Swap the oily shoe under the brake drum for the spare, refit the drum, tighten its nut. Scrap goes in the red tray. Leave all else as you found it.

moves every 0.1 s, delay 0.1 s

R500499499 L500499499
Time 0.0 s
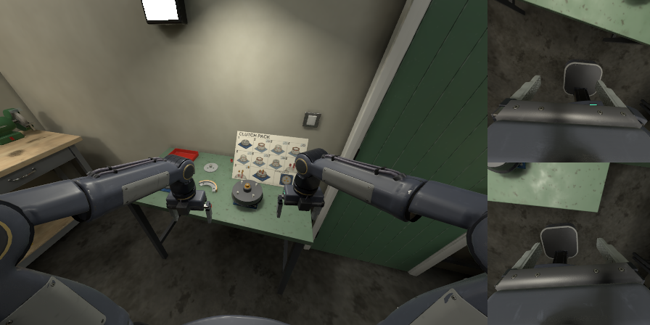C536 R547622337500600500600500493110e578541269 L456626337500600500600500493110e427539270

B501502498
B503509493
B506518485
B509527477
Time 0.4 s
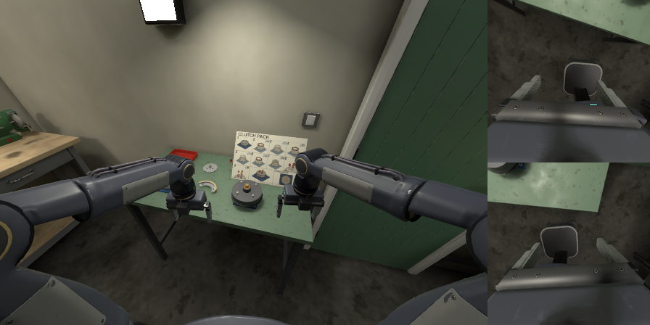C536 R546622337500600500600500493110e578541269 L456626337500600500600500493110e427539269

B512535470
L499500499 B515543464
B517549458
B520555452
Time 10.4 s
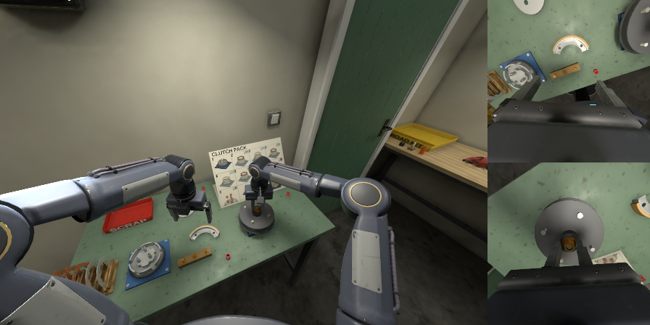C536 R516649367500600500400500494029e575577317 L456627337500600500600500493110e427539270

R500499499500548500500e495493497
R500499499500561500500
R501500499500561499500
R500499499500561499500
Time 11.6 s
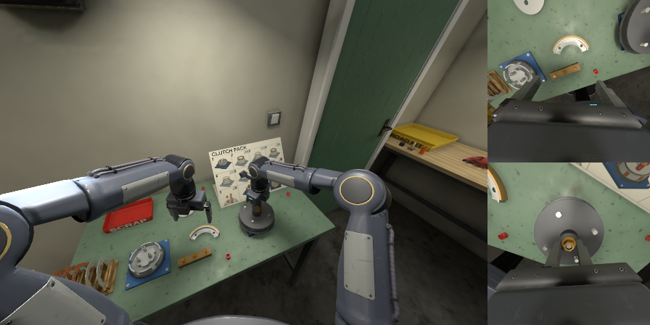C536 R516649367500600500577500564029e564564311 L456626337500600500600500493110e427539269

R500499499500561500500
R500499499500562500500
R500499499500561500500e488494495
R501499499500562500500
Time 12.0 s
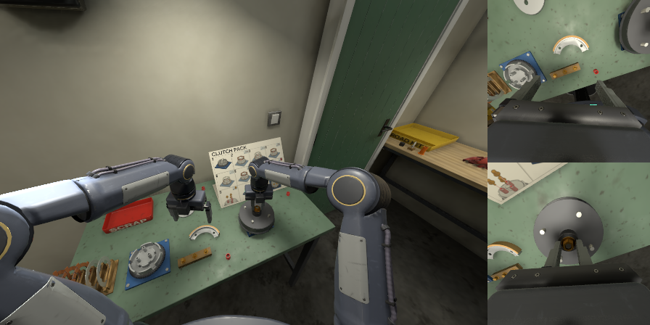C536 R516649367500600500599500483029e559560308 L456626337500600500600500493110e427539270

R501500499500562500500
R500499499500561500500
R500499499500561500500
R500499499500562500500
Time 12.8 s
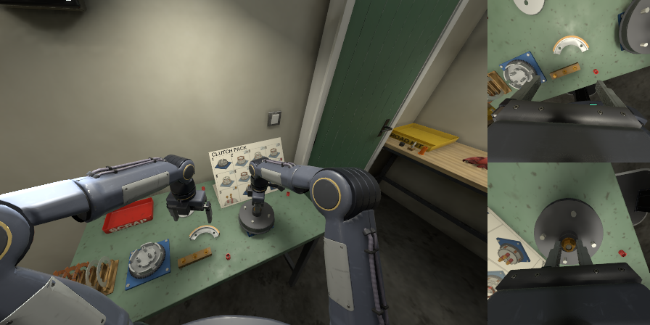C536 R516649367500600500467500406029e547556303 L456627337500600500600500493110e427539270

R500499499500514499500
hold
R501500499501500500500
hold
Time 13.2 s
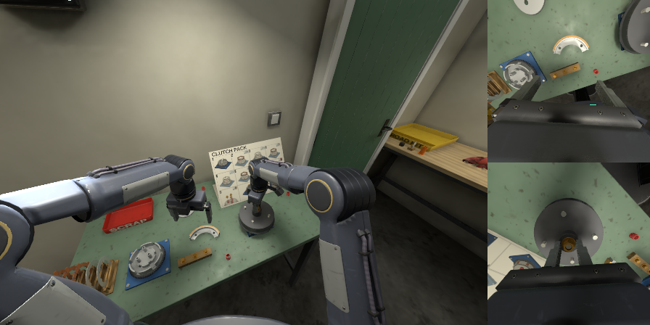C536 R516649367500600500455500411029e545556303 L456627337500600500600500493110e427539270

hold
R500499499500500500471
hold
hold
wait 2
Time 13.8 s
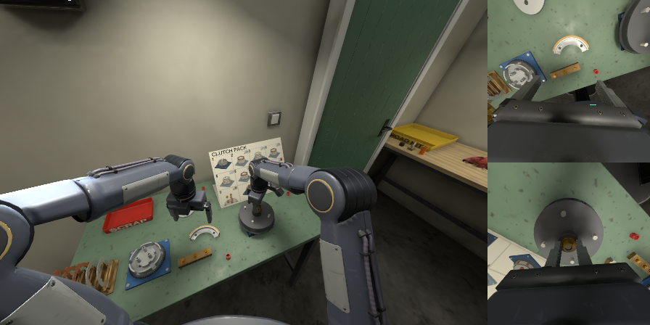C536 R516649367500600500455500411021e545555303 L456627337500600500600500493110e427539270

hold
R500499498500496500500
R500499498500476500500
R500499498500453500500
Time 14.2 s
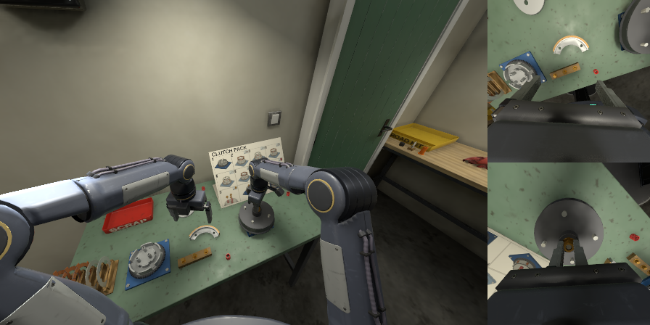C536 R516649367500600500467500406018e546556303 L456627337500600500600500493110e427539269

R500499498500441500500
R500499498499437500500e519508508
R500499498499437500500
R500499498499438500500
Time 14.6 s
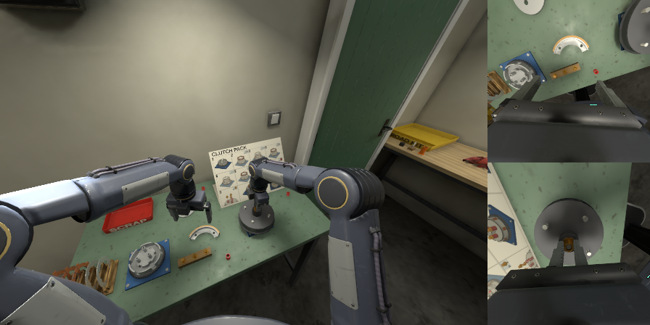C536 R516649367500600500548500412018e553558305 L456626337500600500600500493110e427539269

R500499497500437500500
R500499497500438500500
R501499497499437500500
R501499497499439500500
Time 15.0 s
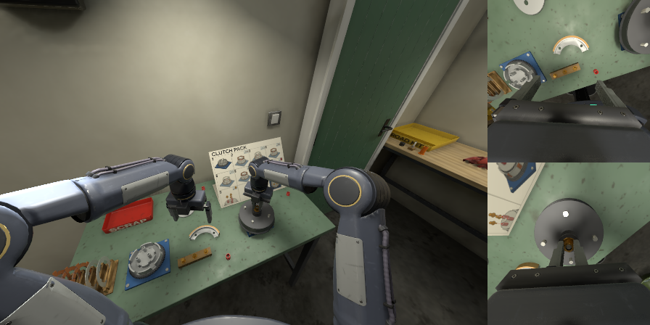C536 R516649367500600501598500482018e559560307 L456626337500600500600500493110e427539269

R501499497499439500500e515511508
R501499497499438499500
R501499497499437499500
R502499497500437500500
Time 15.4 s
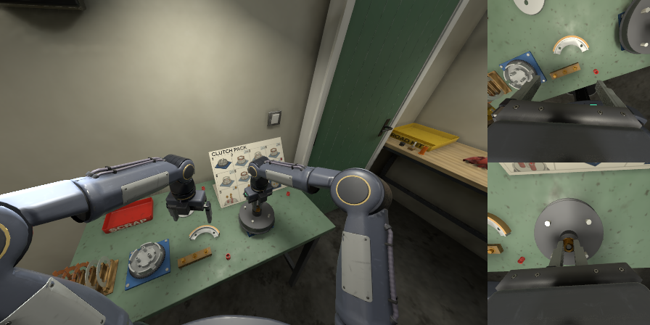C536 R516649367500600500578500563018e564564310 L456626337500600500600500493110e427539269

R502499497500438500500
R502499497500437499500e513513508
R502499497499437499500
R502499498499437499500
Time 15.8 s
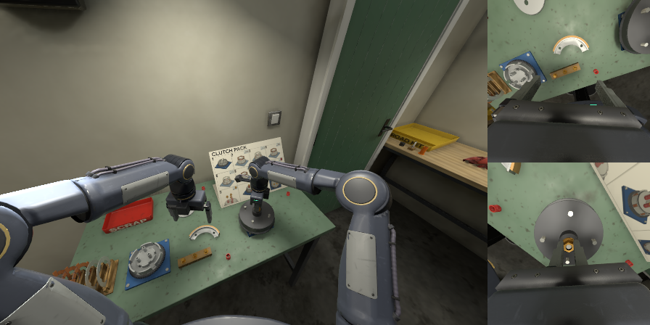C536 R516649367500600500513500599018e568567312 L456626337500600500600500493110e427539269

R502499498500438500500
R502499498500438500500
R502499498500438499500
R502499498500438500500e509515507
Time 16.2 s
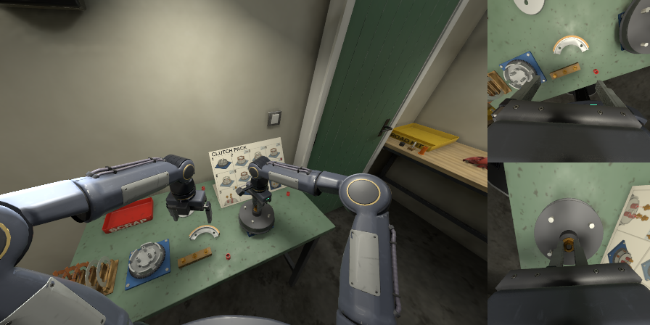C536 R516649367500600500433500574018e572571314 L456626337500600500600500493110e427539269

R502499499500438500500
R502499499500442500511
R502499499500462500500
hold
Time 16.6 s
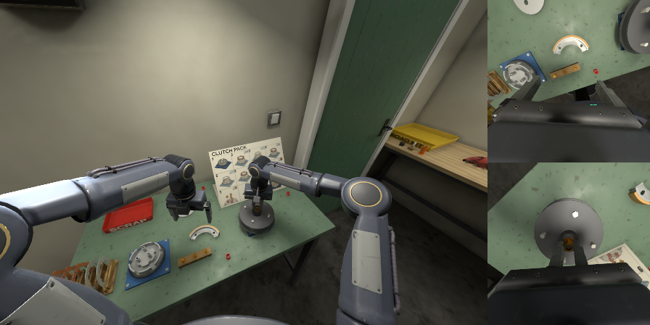C536 R516649367500600500400500501018e575576316 L456626337500600500600500493110e427539269

hold
R501499499500500500500
hold
hold
hold
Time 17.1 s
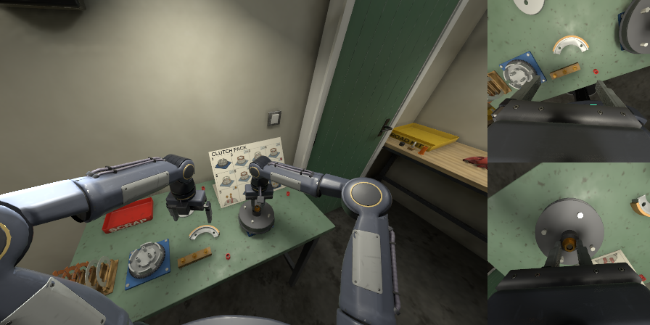C536 R516649367500600500400500495029e575577317 L456626337500600500600500493110e427539269

R500500499500524500500
R500500499500549500500e495493498
R500499499500560500500
R500499499500561500500
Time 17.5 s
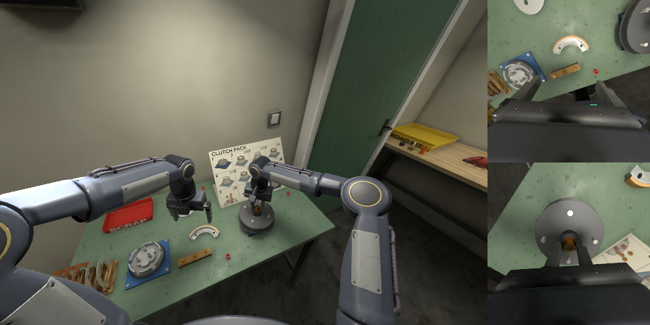C536 R516649367500600500407500537029e574575316 L456626337500600500600500493110e427539269

R500499499500562499500
R500499499500563499500
R500499499500563500500e492491495
R501499499501562500500
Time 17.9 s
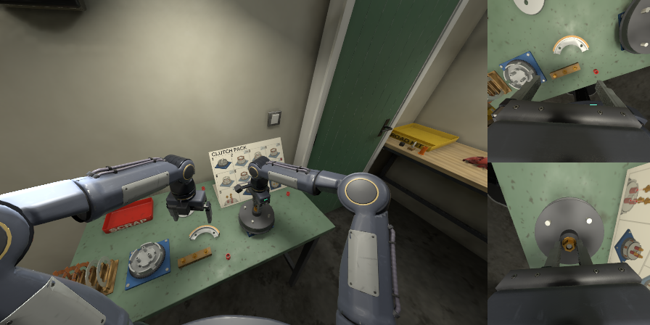C536 R516649367500600500469501595029e570570314 L456626337500600500600500493110e427539270

R501499499500560500500
R500499499500560500500
R500499499500562500500
R500499499500562500500e490492496
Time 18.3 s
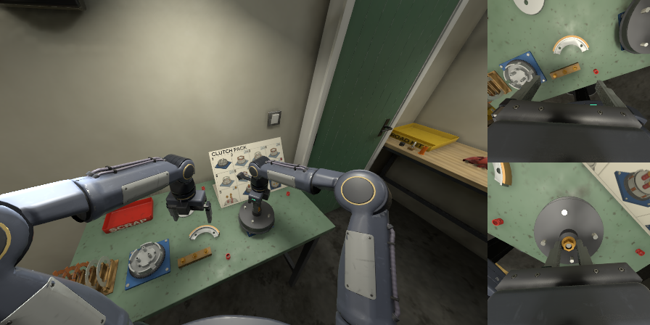C536 R516649367500600500553500585029e567566312 L456626337500600500600500493110e427539269

R500500499500561500500
R501500499500561500500
R500499498500562500500
R500498499500562500500
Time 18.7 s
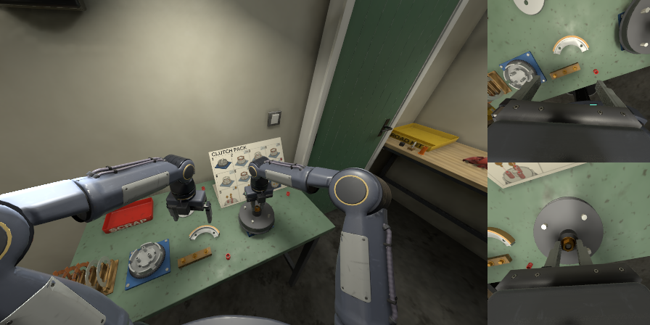C536 R516649367500600500599500515029e562562309 L456626337500600500600500493110e427539270

R500499499500562500500
R501499499500560500500e488495496
R501500499500560500500
R501499499500561500500
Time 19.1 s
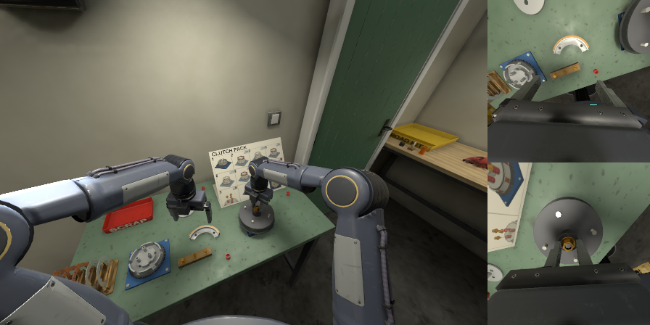C536 R517649367500600500568500426029e555558306 L456626337500600500600500493110e427539270

R500499499500563500500
R500499499501561499500
R500500499500561499500
R500499499500558500500e487497496
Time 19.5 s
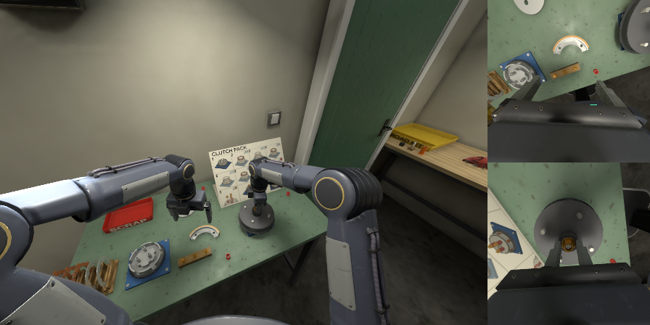C536 R516649367500600500498500400029e550556304 L456626337500600500600500493110e427539270

R501499499500538500500
R501499499501514500500
hold
R501499499500500500500
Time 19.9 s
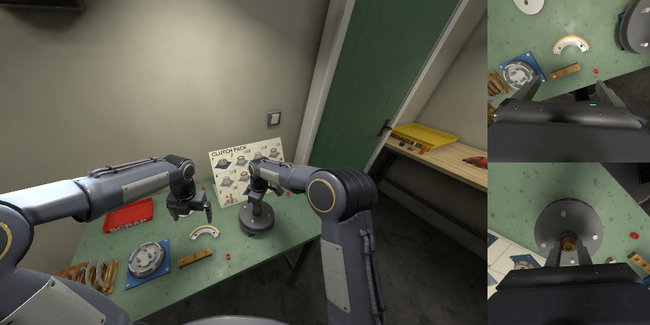C536 R516649367500600500454500411029e546555303 L456626337500600500600500493110e427539270

hold
R500500499
hold
hold
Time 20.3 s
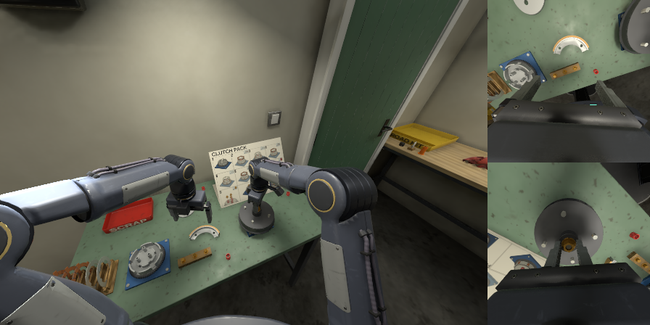C536 R516649367500600500454500411029e546556303 L456626337500600500600500493110e427539270

R501499499500500500471
hold
hold
hold
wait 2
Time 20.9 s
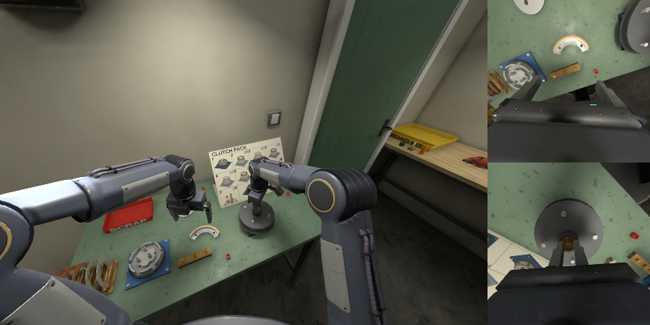C536 R517649367500600500454500411018e546556303 L456626337500600500600500493110e427539270

R500499499500487500500
R500499499500464500500
R500499498500446501500
R500499498500440501500
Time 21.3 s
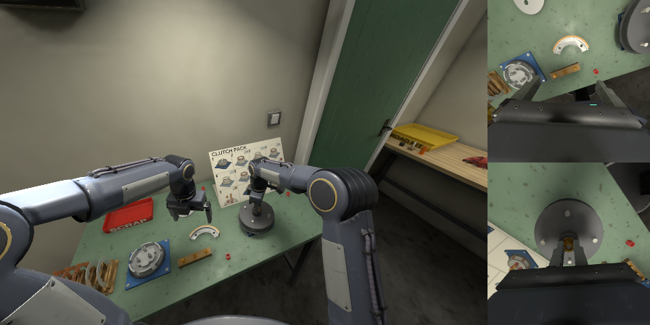C536 R516649367501600500484500401018e549556304 L456626337500600500600500493110e427539270

R500499498500437500500
R500499498500439500500
R500499497500438500500e518508508
R500499497500438500500
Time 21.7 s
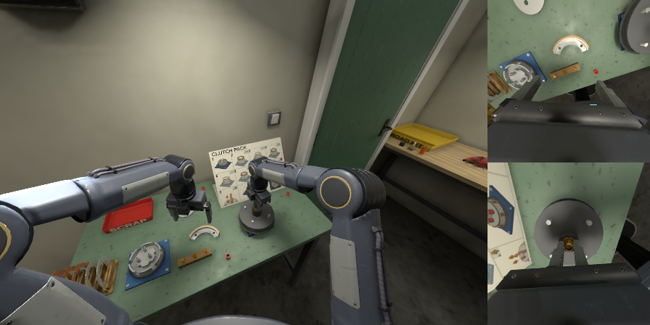C536 R516649367500600500557500418018e554558305 L456626337500600500600500493110e427539269

R500499497499437500500
R501499497499438500500
R501499497499439500500
R501499497499439500500
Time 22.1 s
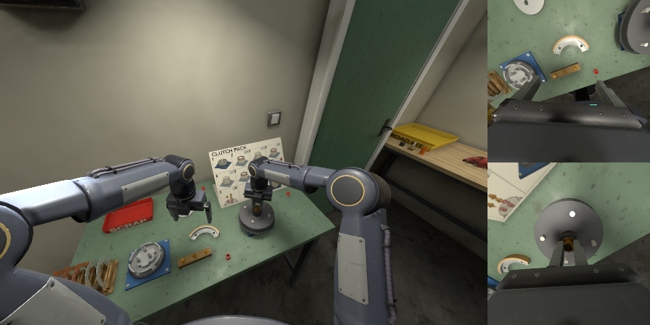C536 R516649367500600501600500492018e560561308 L456626337500600500600500493110e427539269

R501499497499438500500
R502499497499439499500e513512508
R502499497500439499500
R502499497500439500500
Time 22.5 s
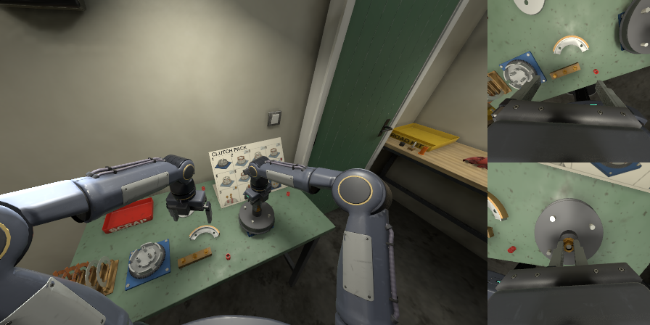C536 R516649367500600500570500571018e565565311 L456626337500600500600500493110e427539269

R502499497499439499500
R502499497500438499500
R503499498500438500500
R503500498500438499500e511515507
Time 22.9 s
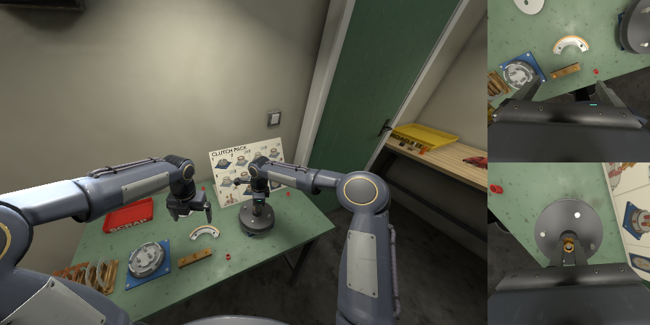C536 R516649367500600500491500600018e570569313 L456627337500600500600500493110e427539269

R503500498500438499500
R502500499500438500500
R502500499500438500500
R502500499500438500500
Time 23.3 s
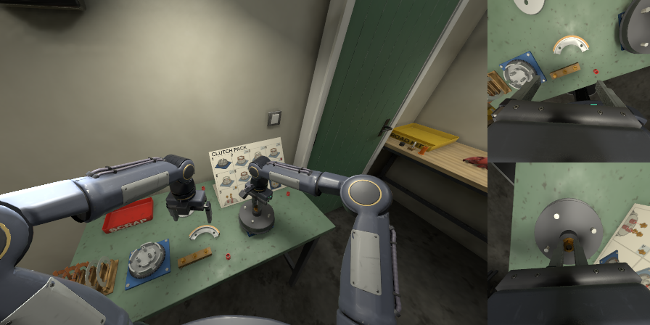C536 R516649367500600500418500557018e573574315 L456626337500600500600500493110e427539269

R502500499500452499511
R502500499500473499500
R501500499500492500500
hold
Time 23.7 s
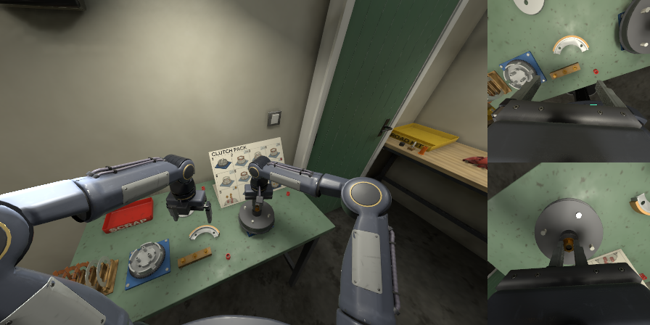C536 R517649367500600500400500494029e575577317 L456626337500600500600500493110e427539270

hold
R500499499
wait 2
R500499499500524500500e499499500
R500499499500549500500
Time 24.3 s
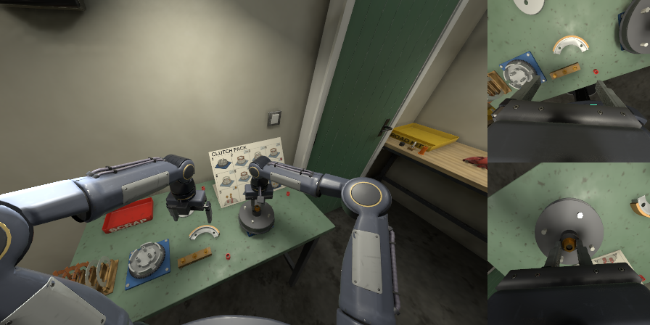C536 R516649367500600500400500496029e575577317 L456626337500600500600500493110e427539269

R500499499500561500500
R500499499500562500500
R500499498500562500500
R501499499500562500500e492491496
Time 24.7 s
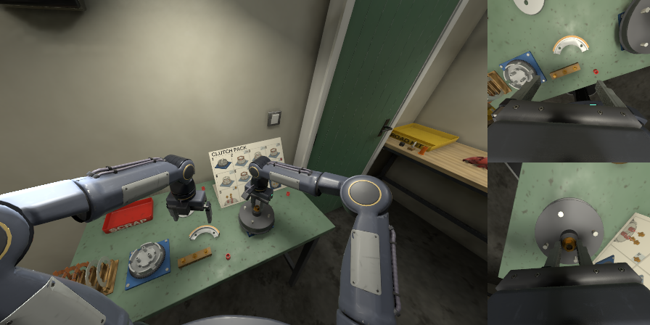C536 R516649367500600500423500564029e573573315 L456626337500600500600500493110e427539270

R501499499500562500500
R501499499500562500500
R500499499500561499500
R500500499500562500500
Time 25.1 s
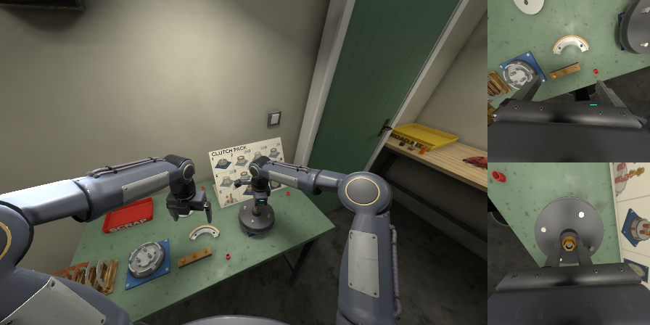C536 R516648367500600500499500600029e569568313 L456626337500600500600500493110e427539269

R500499499500561500500e491492496
R500499499500561500500
R500499499500561500500
R500499499500562500500
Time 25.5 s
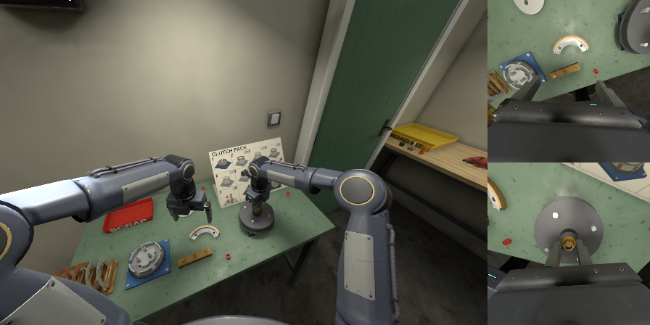C536 R516649367500600500576500565029e565564311 L456626337500600500600500493110e427539270

R501499499500561500500
R501499499500562500500
R500499499500561500500e489495495
R500500499500561500500
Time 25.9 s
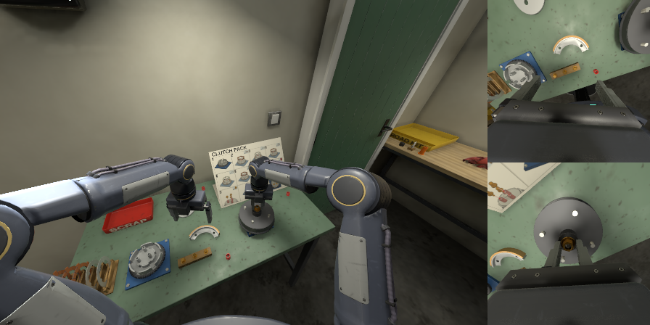C536 R516649367500600500596500471029e558560307 L456626337500600500600500493110e427539270

R501500499500560500500
R500499499500561500500
R500499499500562500500
R500499499501561500500
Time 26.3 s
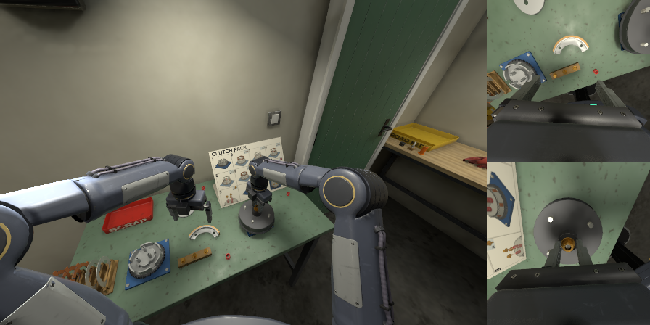C536 R516649367500600500540500408029e552557305 L456626337500600500600500493110e427539270

R501499499501562500500
R501499499500557500500e487497496
R501499499500537500500
R501500499500515500500
